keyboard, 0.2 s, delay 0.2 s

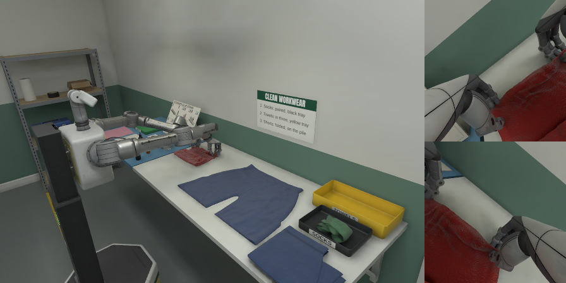R -43 836 1780, -6 100 -5, 76 8 65, 3, tips 18 45 131, 25 64 134, 6 65 134, -11 63 132. L -181 824 1931, -3 100 -1, -80 -3 -59, 28, tips 15 -28 134, 25 -73 135, 6 -73 135, -11 -74 131. Base. Camera 851, -2 38 92, 100 6 0

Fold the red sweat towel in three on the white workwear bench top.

R> x3 L> a1 s1 i1 z15 thumb -1 7 0 index 0 -7 0 middle 0 -7 0 ring 0 -7 0
